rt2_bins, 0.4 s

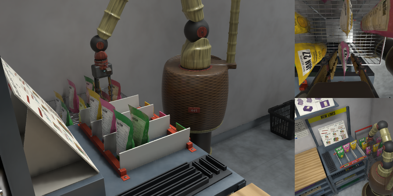R 255 -450 41, 0 1 -100, -68 74 1, 46. Base. Camera 1493 -22 600, -90 -15 -40, -15 99 -3

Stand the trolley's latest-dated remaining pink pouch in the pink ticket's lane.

0 128 128 95 128 129 128 166 128 128 128
